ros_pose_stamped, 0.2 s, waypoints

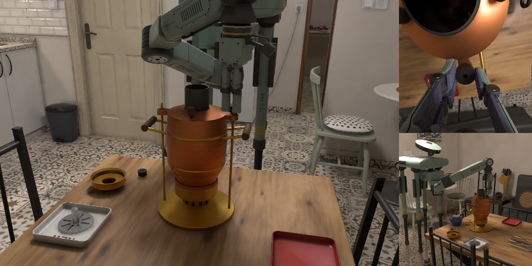R 731 109 299, 0 0 -100, -98 18 0, 26. Base. Camera 1523 215 522, -91 -22 -35, -23 97 1
pose: {position: {x: 0.7306, y: 0.1091, z: 0.2987}, orientation: {x: -0.640, y: 0.768, z: 0.000, w: 0.001}}
gripper: {position: 0.0260}
base: {forward: 0.0000, left: 0.0000, turn_left: 0.000}

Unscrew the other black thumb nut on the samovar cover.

pose: {position: {x: 0.7309, y: 0.1082, z: 0.2986}, orientation: {x: -0.823, y: 0.568, z: 0.000, w: 0.001}}
gripper: {position: 0.0182}
